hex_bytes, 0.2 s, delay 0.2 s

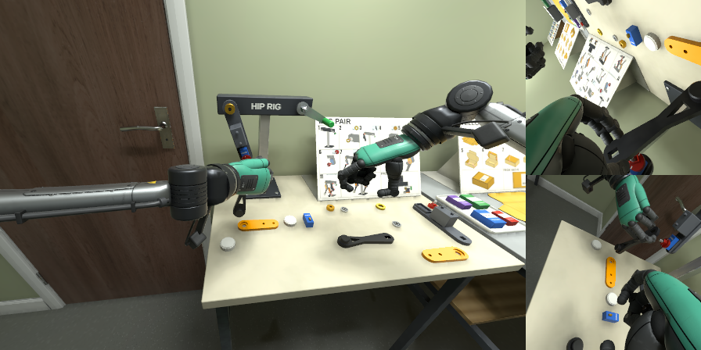R 229 229 342, 0 100 1, -98 0 22, 30, tips 16 16 107, 16 78 107, 6 43 74, -10 40 66, -21 39 60. L -25 221 419, -14 15 98, -97 -23 -10, 24, tips 15 -25 124, 23 -64 125, 5 -65 125, -10 -43 55, -22 -42 51. Base. Camera 405, 2 48 88, 100 -4 0

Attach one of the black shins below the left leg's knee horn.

800800800800800800AF58008008008008008008008008008008008008008008008467DD80D7E27A5875E6E800800800800800800800800800800800800800800800800800800
